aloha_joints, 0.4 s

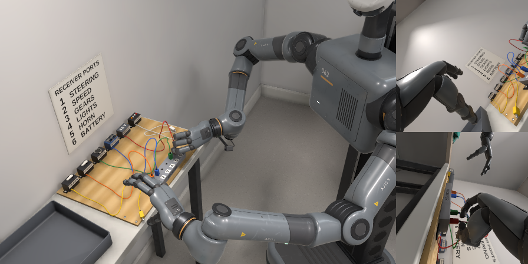R joints 24 69 -62 118 -48 -57 55, 578 -215 55, 80 -49 -33, 59 71 38, 2, tips 17 33 107, 25 60 108, 6 44 72, -13 40 64. L joints 43 24 -6 72 108 -53 -83, 741 67 151, 54 -68 -50, -3 58 -82, 96, tips 17 13 122, 29 -106 123, 6 -107 125, -18 -107 121. Torso joints 572. Camera 842 789 929, -26 -74 -62, -93 37 -5
[0.748, 0.421, -0.100, 1.260, 1.886, -0.928, -1.447, 1.00, 0.017, 0.013, 0.122, 0.029, -0.106, 0.123, 0.006, -0.107, 0.125, -0.018, -0.107, 0.121, 0.417, 1.202, -1.084, 2.068, -0.843, -0.995, 0.954, 0.02, 0.017, 0.033, 0.107, 0.025, 0.060, 0.108, 0.006, 0.044, 0.072, -0.013, 0.040, 0.064, 0.572]

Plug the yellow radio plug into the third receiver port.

[0.748, 0.421, -0.100, 1.261, 1.886, -0.928, -1.447, 1.00, 0.017, 0.013, 0.122, 0.029, -0.106, 0.123, 0.006, -0.107, 0.125, -0.018, -0.107, 0.121, 0.416, 1.205, -1.083, 2.076, -0.841, -0.998, 0.950, 0.05, 0.017, 0.031, 0.108, 0.025, 0.062, 0.109, 0.006, 0.043, 0.075, -0.013, 0.040, 0.066, 0.572]
